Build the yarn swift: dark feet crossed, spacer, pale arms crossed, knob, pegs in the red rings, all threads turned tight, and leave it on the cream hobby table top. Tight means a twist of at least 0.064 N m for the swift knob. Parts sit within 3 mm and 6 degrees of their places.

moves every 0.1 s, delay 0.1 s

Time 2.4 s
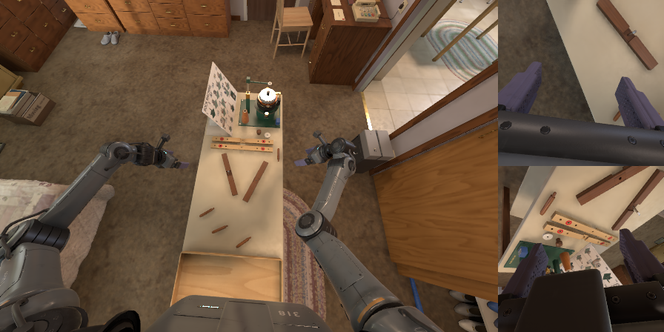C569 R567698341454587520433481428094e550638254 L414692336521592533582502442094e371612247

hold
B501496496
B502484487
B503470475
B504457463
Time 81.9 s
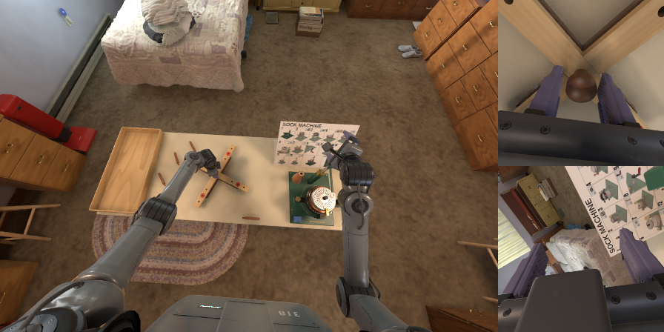C569 R588650330521560577465579449094e578652204 L450740331500600500471500596046e429637261

L500500501500449500500
L500500501500449501500
L500500500500449501500
L501500500501449500500
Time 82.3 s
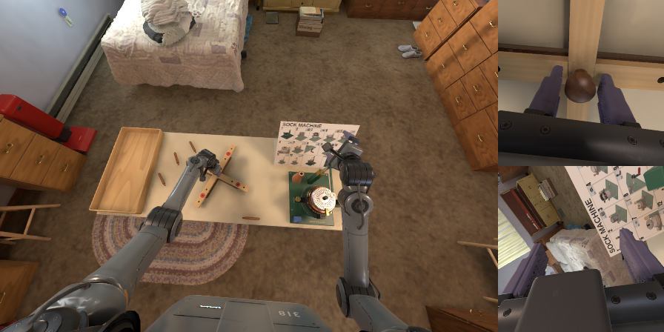C569 R588650330521560577465579449094e578652204 L450740331500600500416501555046e434641255

L500501500501449500500
L500500500500449500500
L500500500500449500500
L500500500500449501500
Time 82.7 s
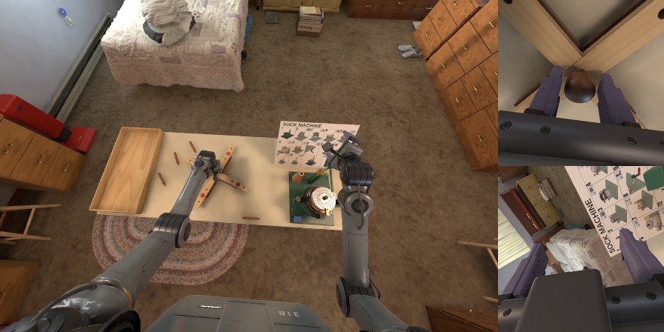C569 R588650330521560577465579449094e578652204 L451740331501600500405501470046e440644251

L500500500500448501500
L500499501500448500500
L500500501500449500500
L500500500500449500500
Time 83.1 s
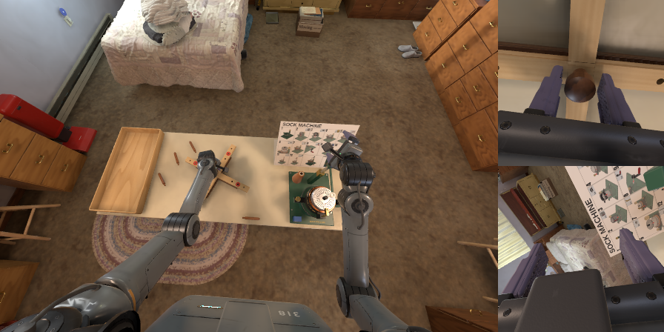C569 R588650330521560577465579449094e578652204 L451740331500600500455500411046e448642252

L500500500500449500500
L500500500500449501500
L500500501500449501500
L500500501500449500500
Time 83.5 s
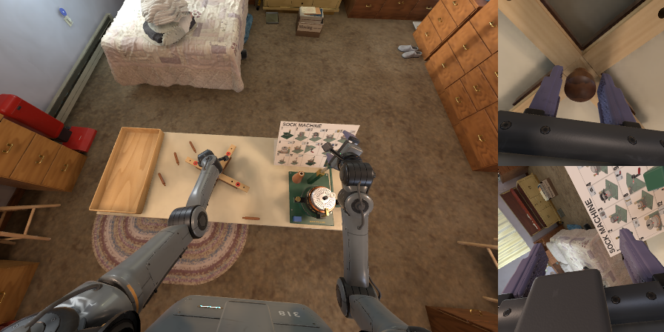C569 R588650330521560577465579449094e578652204 L450740331500600500532500405046e454638257

L499500500500452500500e504491510
L500499500500471500500
L500500499500490500500
L500500500
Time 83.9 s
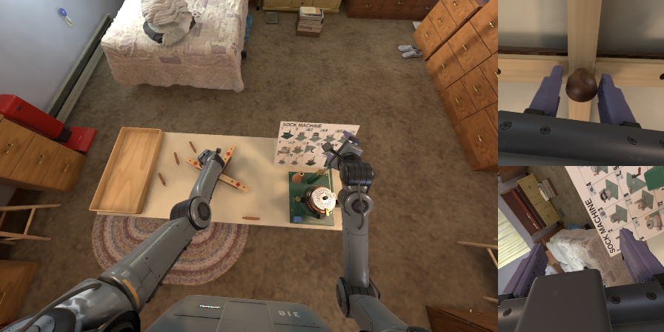C569 R588650330521560577465579449094e578652203 L451740331500600500581500442046e456634261

L500500500500501500460
L500500501500501500460
L500500500500500500460
L499499500500500500460
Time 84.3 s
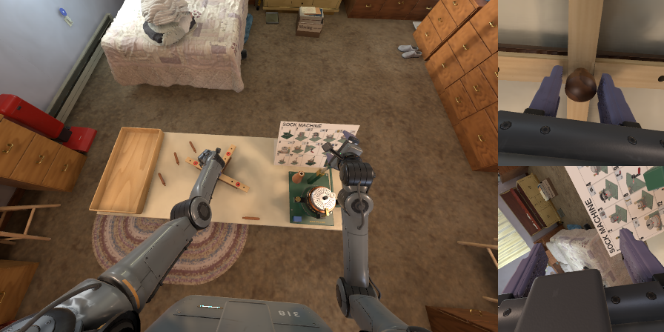C569 R588650330521560577465579449094e578652204 L451740331500600500583500444040e456634262

hold
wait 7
L500499501
hold
hold
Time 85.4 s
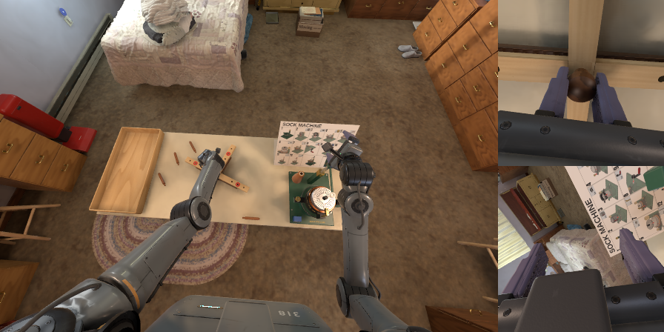C569 R588650330521560577465579449094e578652204 L451740331500600500583500444032e456634262

hold
L500500501500504500500
L500501501500523500500
L499501501500543500500
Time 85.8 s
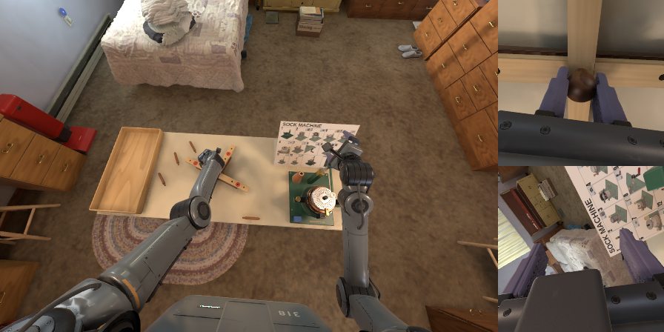C569 R588650330521560577465579449094e578652204 L451740331500600500582500442032e456634262

L499501500500551500500
L500500500500553500500
L500500500500554500500
L500500500500554500500
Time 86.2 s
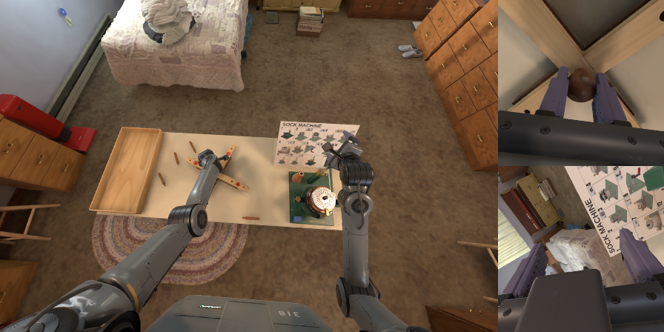C569 R588650330521560577465579449094e578652204 L451740331500600500514500401032e453638257

L500500500501553500500
L500500500501553500500
L500500500500553501500
L500500500500553501500
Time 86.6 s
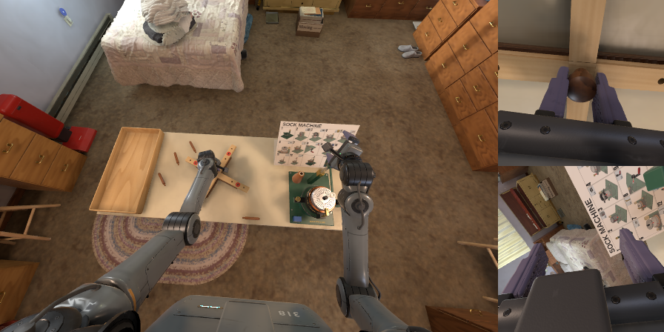C569 R588650330521560577465579449094e578652204 L451740331501600500437501422032e448642252

L500500500500553500500
L499500500500553500500
L499500500500553500500
L499500500500553500500e480497507
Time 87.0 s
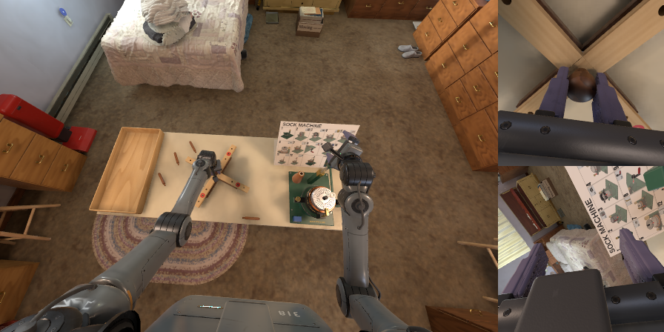C569 R588650330521560577465579449094e578652204 L451740331500600500400500493032e440643252

L499500500500553500500
L499500500500553500500
L499500500500552500500
L499500500500552500500
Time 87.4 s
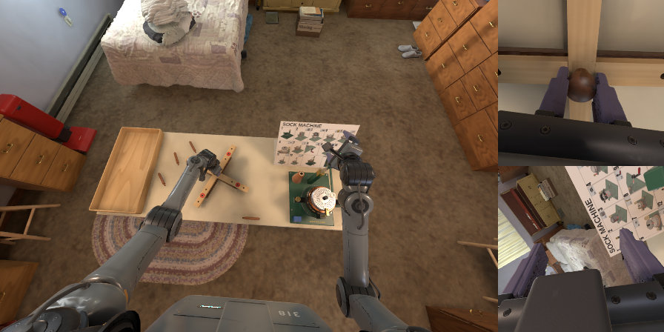C569 R588649330521560577465579449094e578652204 L451740331500600500427500568032e433641256

L499500500500553500500
L499500500500553500500
L499500500500553500500
L500500500500553500500
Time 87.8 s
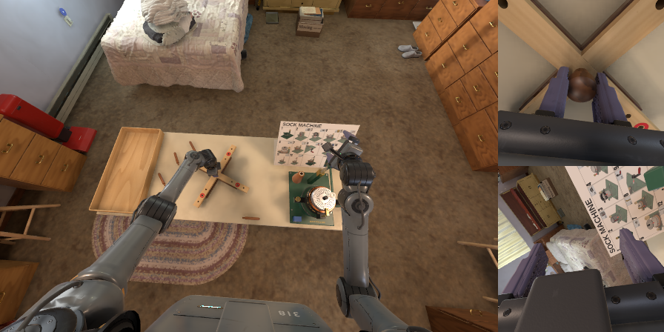C569 R588649330521560577465579449094e578652204 L451740331500600500499500600032e429636262

L500500500500553500500
L500500500500553500500
L500500500500553500500
L500500500500553500500
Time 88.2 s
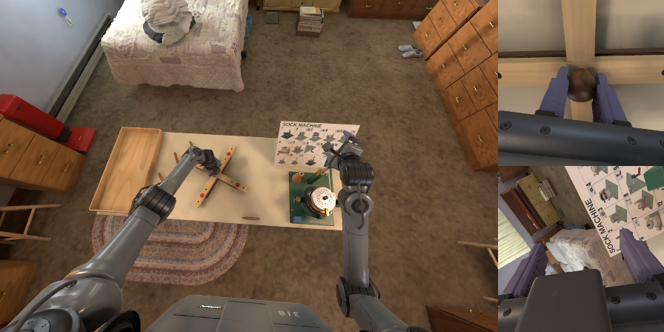C569 R588649330521560577465579449094e578652204 L451740331500600500572500570032e429631269

L500500501500553500500
L500500501500553500500
L500500500500553500500
L500500500500553500500
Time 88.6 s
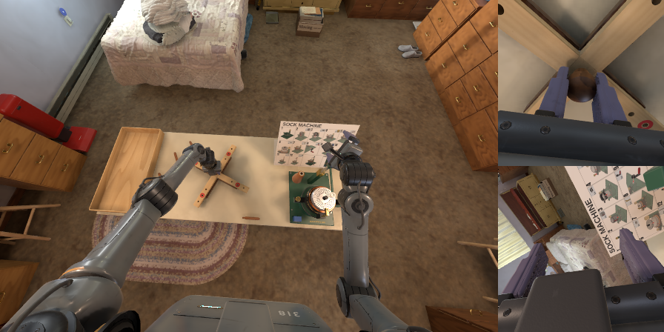C569 R588649330521560577465579449094e578652204 L450740331500600500600500495032e431626273

L501500500500553500500
L501500500500553500500
L501499500500553500500
L501499500500553500500
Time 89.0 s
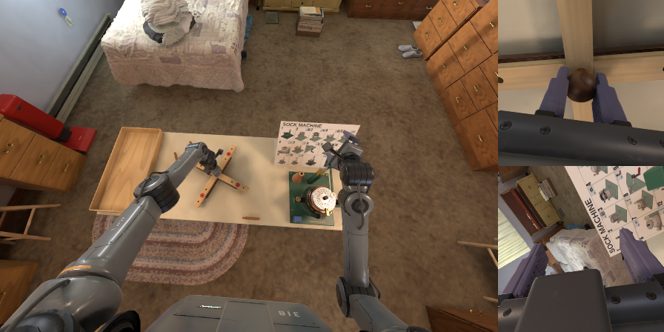C569 R588649330521560577465579449094e578652204 L450740331500600500573500431032e433624275

L501499500500553500500
L500499501500549500500
L500499500500531500500
hold
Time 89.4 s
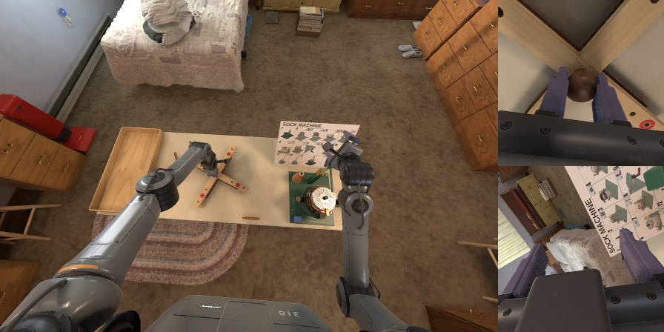C569 R588649330521560577465579449094e578652204 L451740331500600500497500400032e435622277

hold
hold
L500499501500500500514
hold
hold
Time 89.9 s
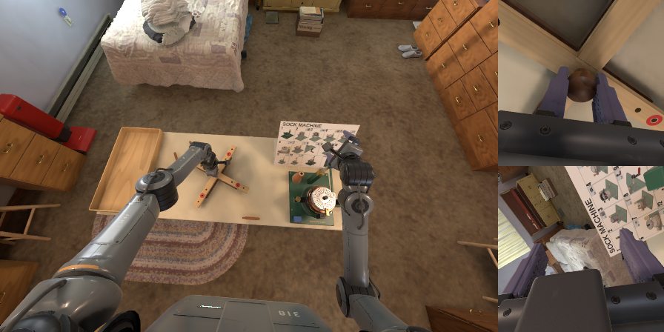C569 R588649330521560577465579449094e578652204 L451740331500600500493500400032e434622277

hold
hold
hold
L500501499500498500500
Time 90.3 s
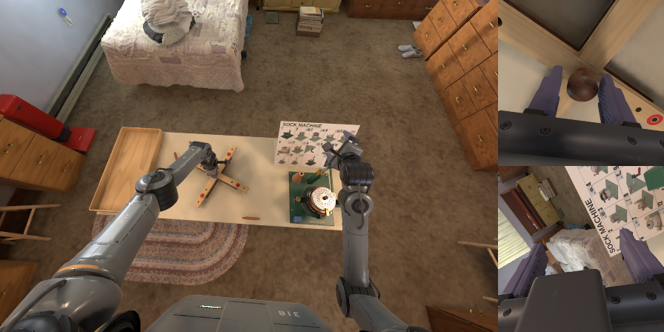C569 R588649330521560577465579449094e578652204 L451740331500600500493500400046e434622277

L500501500500488500500
L500500500500478500500e506499501
L500500500500473500500
L500500500500475500500
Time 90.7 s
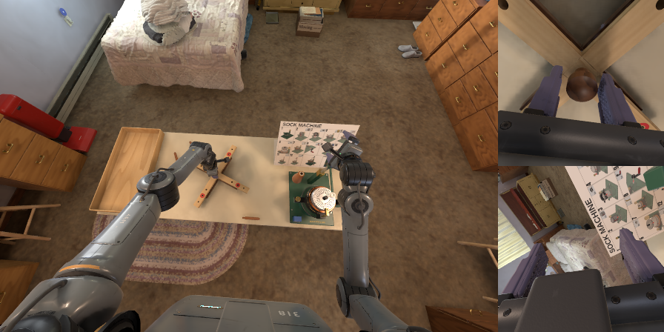C569 R588650330521560577465579449094e578652204 L451740331500600500516500401046e435622277

L499500499500485500500
L500500500500495500500
hold
L501500500500500500460
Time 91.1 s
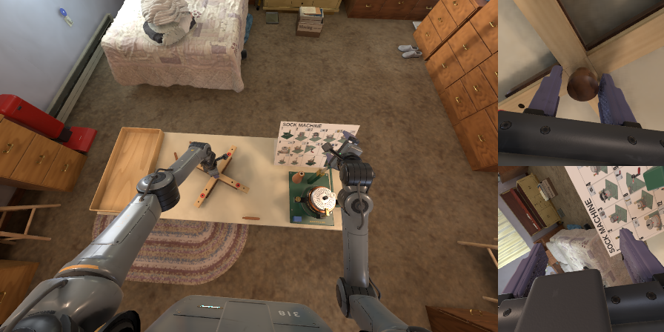C569 R588650330521560577465579449094e578652203 L450740331500600500534500406046e435622277

L500500500500500500460
L499500500500500500460
hold
L500500500500500500467
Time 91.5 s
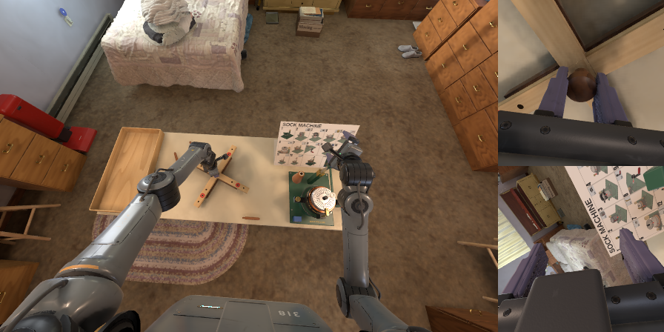C569 R588650330521560577465579449094e578652203 L451740331500600500535500406033e436622277

hold
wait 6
L500501500
hold
hold
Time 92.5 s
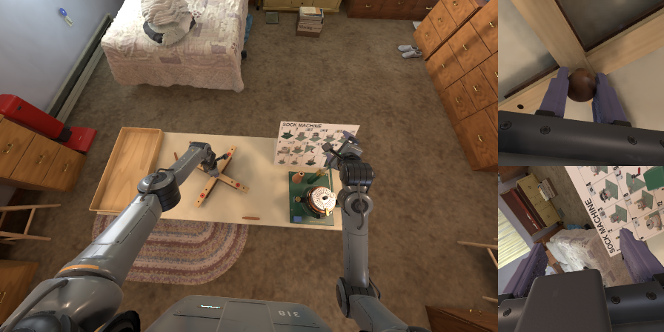C569 R588650330521560577465579449094e578652203 L451740331500600500534500406032e436622277

hold
L500501500500503500500
L500501500500517500500
L501501500500533500500
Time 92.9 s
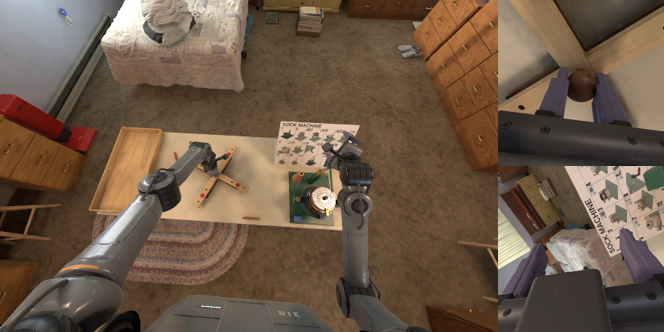C569 R588650330521560577465579449094e578652203 L451740331500600500530500404032e436622277

L501501500500540500500e498495505
L501501500500539500500
L500501499500525500500
Le500496502
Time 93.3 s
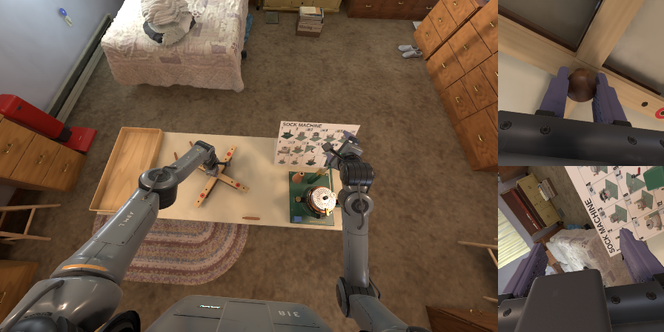C569 R588649330521560577465579449094e578652204 L451740331500600500476500403032e436620279

hold
hold
hold
L500501499500500500514
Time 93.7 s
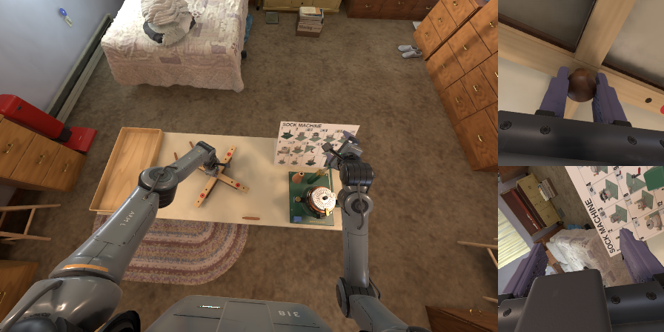C569 R588650330521560577465579449094e578652203 L451740331500600500473500404032e435619279

hold
hold
hold
L501500500500498500500
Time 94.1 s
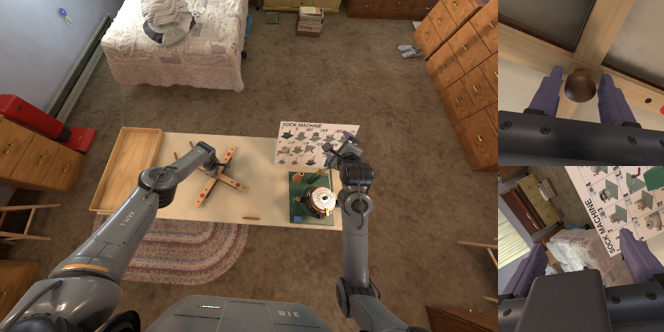C569 R588650330521560577465579449094e578652203 L451741331500600500473500404046e435619279

L500500500500489500500
L500500500500478500500e500500501
L499500500500473500500
L500500501500475500500
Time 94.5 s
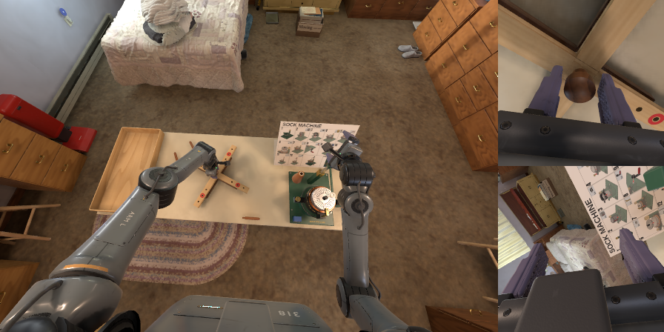C569 R588650330521560577465579449094e578652203 L451741331500600500495500400046e435619279

L500500500500485500500
L501500500500495500500
hold
L500500500500500500460
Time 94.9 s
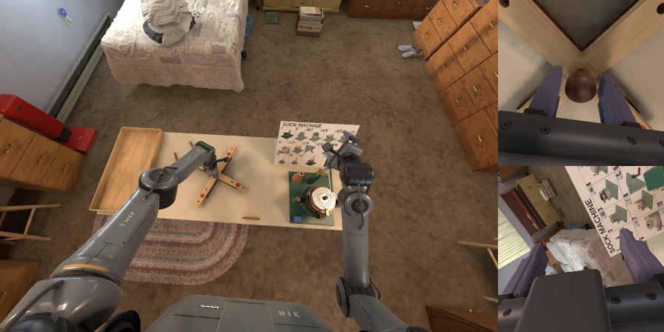C569 R588650330521560577465579449094e578652203 L451741331500600500514500401046e435620279

L500500499500500500460
L500500500500500500460
L500500500500500500460
hold
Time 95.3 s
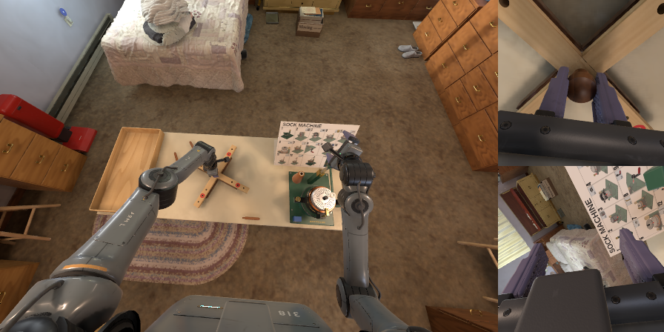C569 R588650330521560577465579449094e578652203 L451741331500600500514500401032e435620279

hold
hold
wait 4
L500501500500503500500
L500501500500518500500
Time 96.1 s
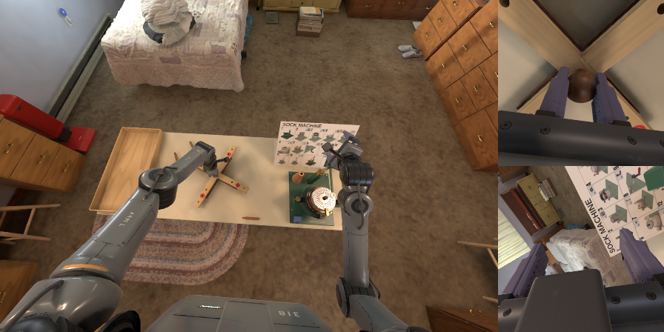C569 R588650330521560577465579449094e578652203 L451741331500600500514500401032e435620279

L500501500500533500500
L500501500500540500500
L500501500500538500500
L500501500500524500500
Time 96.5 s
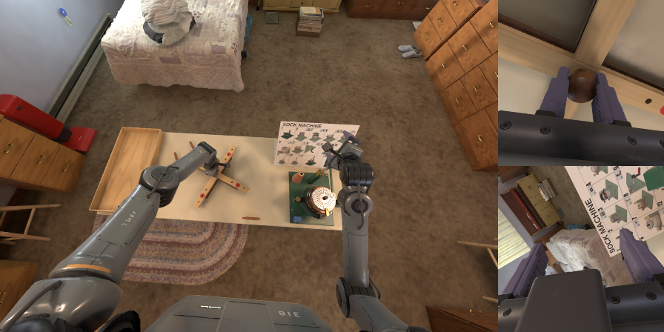C569 R588650330521560577465579449094e578652203 L451741331500600500466500406032e436618280

L500501500500509500500
hold
hold
L500501500500500500514
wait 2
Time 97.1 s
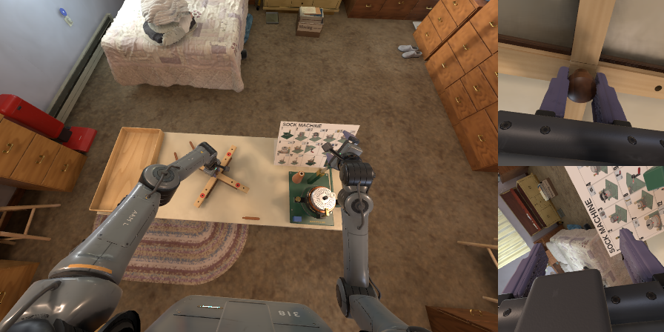C569 R588650330521560577465579449094e578652203 L451741331500600500453500412032e436617280

hold
hold
hold
L500499500500493500500
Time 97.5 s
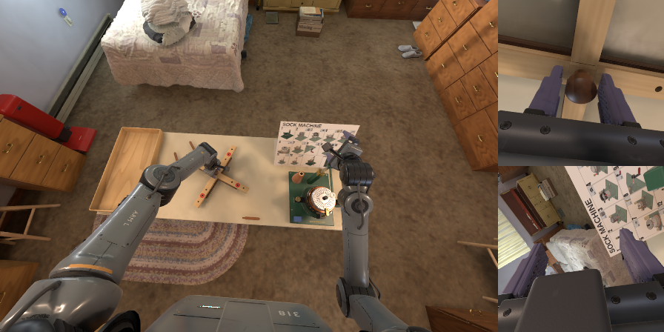C569 R588650330521560577465579449094e578652203 L451741331500600500453500412046e436618280

L500499500500482500500
L499500500500475500500
L499500500500473500500
L500500500500479500500
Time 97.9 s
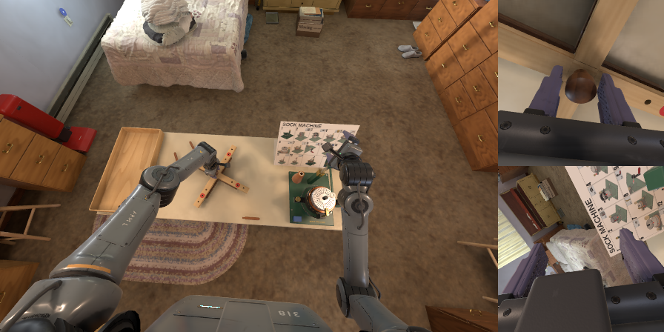C569 R588650330521560577465579449094e578652203 L451741331500600500474500403046e436618280

L500500500500490500500
hold
L500500500
L500500500500500500460
L500500500500500500460
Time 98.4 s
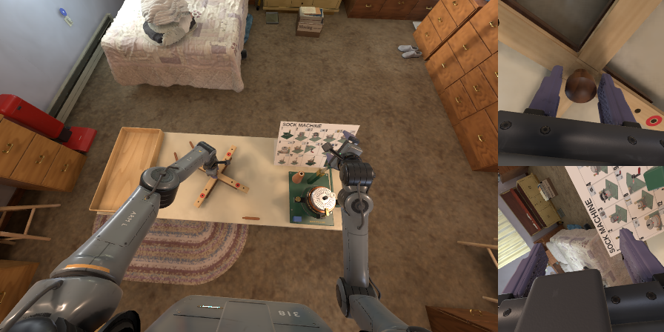C569 R588650330521560577465579449094e578652203 L451741331500600500494500400046e436619279

L500500500500500500460
hold
L500500500500500500460
L500500500500501500467
hold
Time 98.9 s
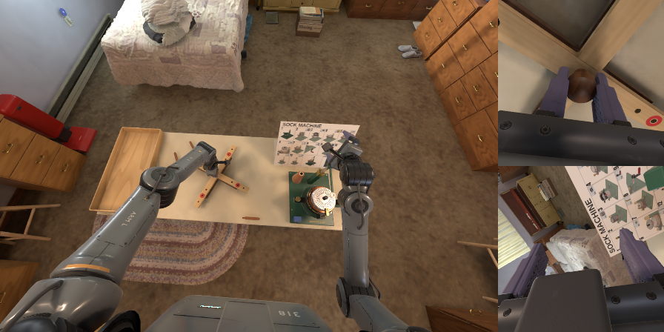C569 R588650330521560577465579449094e578652203 L451741331500600500494500400032e436619279

hold
hold
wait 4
L500501500500502500500
L500501500500517500500
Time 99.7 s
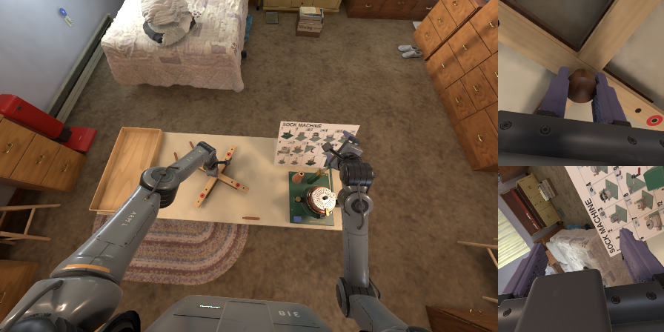C569 R588650330521560577465579449094e578652203 L451741331500600500493500400032e436619279

L500501500501533500500
L500501500500540500500
L500501500500539500500
L500501499500524500500
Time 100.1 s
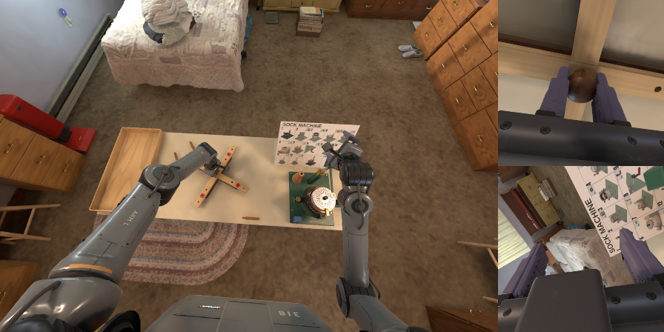C569 R588650330521560577465579449094e578652203 L451741331500600500448500415032e436617280

L500501499500508500500
hold
hold
L500501499500500500514
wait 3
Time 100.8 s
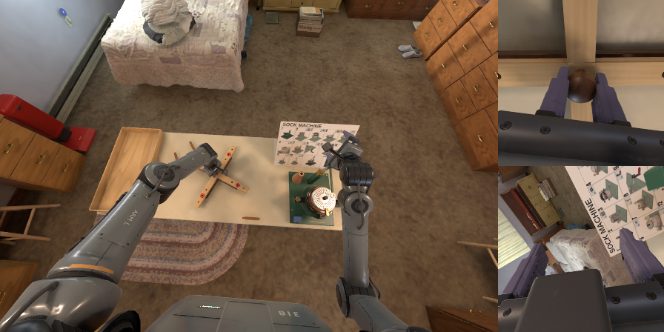C569 R588650330521560577465579449094e578652203 L451741331500600500436500423032e436616281

hold
L500500500
L500499501500494500500
L500499501500483500500
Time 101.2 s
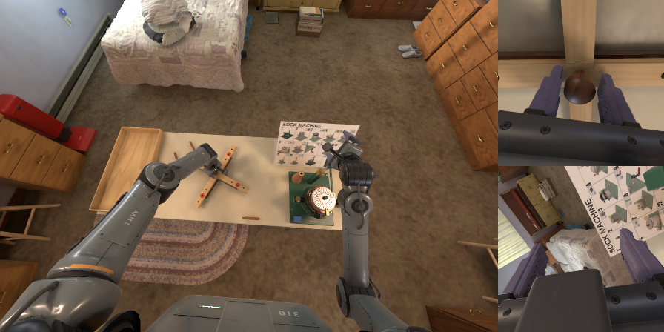C569 R588650330521560577465579449094e578652204 L451741331500600500436500423046e436616281

L500500500500475500500
L500500500501473500500
L500500500500479500500
L500500500500490500500
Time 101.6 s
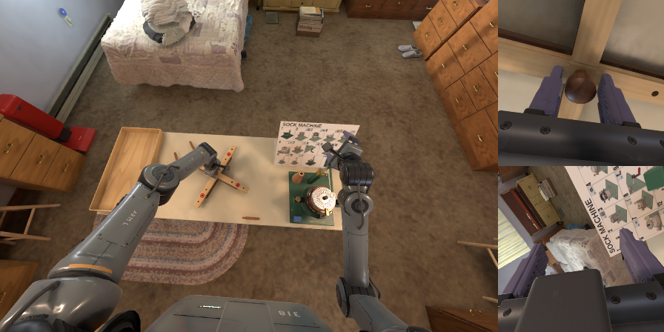C569 R588650330521560577465579449094e578652203 L451741331500600500459500409046e435617281

L501500500
hold
L499500501500500500460
L500500500500500500460
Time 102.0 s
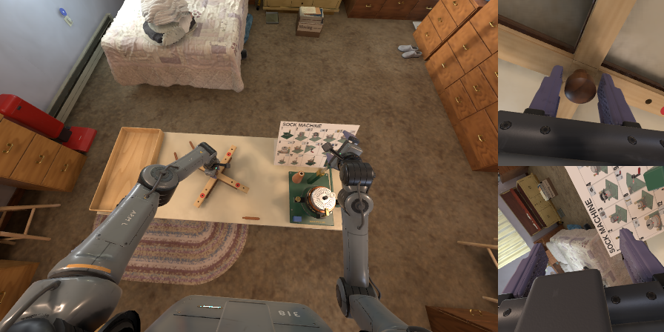C569 R588650330521560577465579449094e578652203 L451741331500600500473500404046e435618280

L501500499500500500460
L500500500
L500500500500500500467
hold
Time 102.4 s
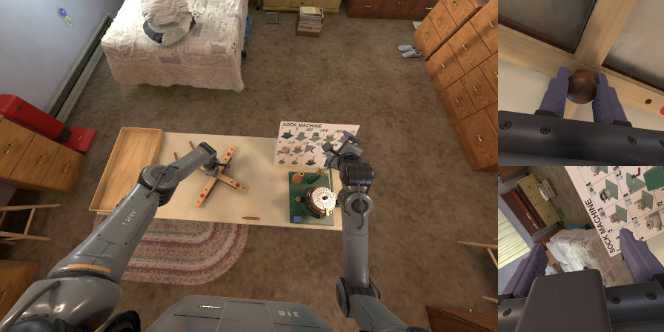C569 R588650330521560577465579449094e578652203 L451741331500600500473500404032e435618280

hold
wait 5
L500501500500503500500
L500501500500518500500
L500501500500533500500
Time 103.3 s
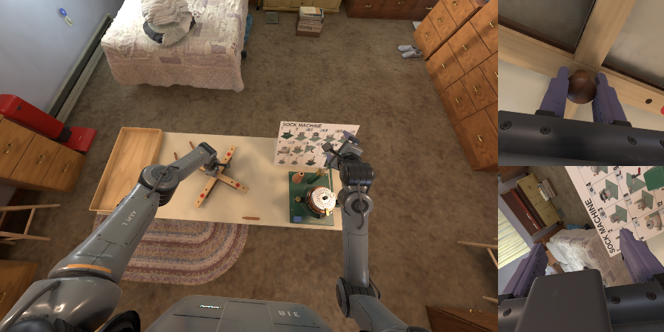C569 R588650330521560577465579449094e578652203 L451741331500600500472500404032e436618280

L500501501500540500500
L500501501500539500500
L499501500501524500500
hold
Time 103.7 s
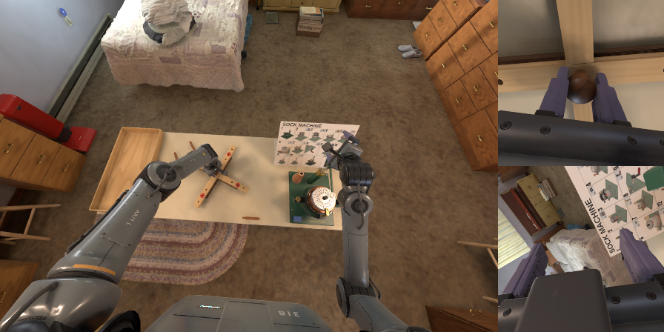C569 R588650330521560577465579449094e578652203 L451741331500600500431499428032e437614283

L500501500500501500500
hold
hold
L499501500500499499514
